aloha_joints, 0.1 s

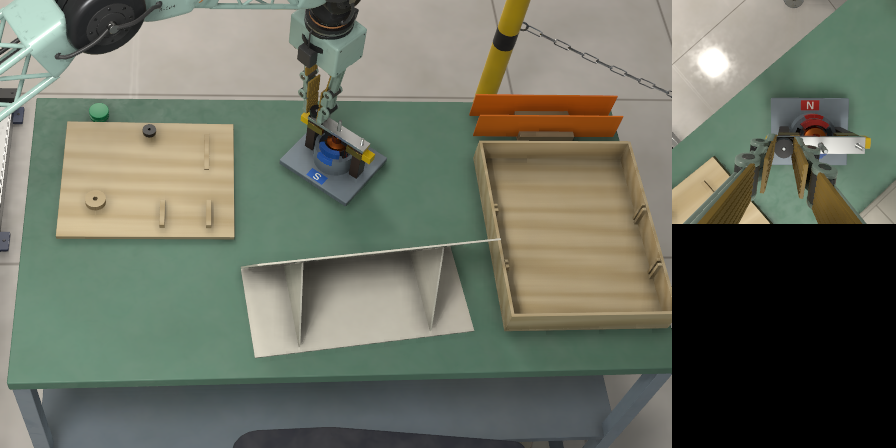R joints -3 62 54 0 63 168, 1067 48 141, 1 0 -100, 25 -97 0, 25. Torso joints 155. Base. Camera 249 -1007 1740, 37 42 -83, 84 -53 10
[-0.045, 1.082, 0.950, 0.004, 1.103, 2.931, 0.14, 0.155, 0.000, 0.000, 0.000]

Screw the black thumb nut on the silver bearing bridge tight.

[-0.044, 1.081, 0.950, 0.003, 1.104, 2.927, 0.21, 0.155, 0.000, 0.000, 0.000]
